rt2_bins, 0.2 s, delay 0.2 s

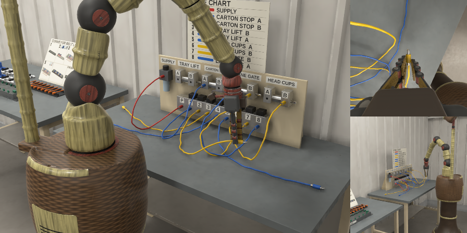R 401 -394 152, 0 -10 -99, -100 -7 1, 13. Base. Camera -930 -726 805, 85 37 -38, 39 -92 -2

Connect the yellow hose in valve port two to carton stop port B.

0 136 163 137 128 128 154 254 128 128 128
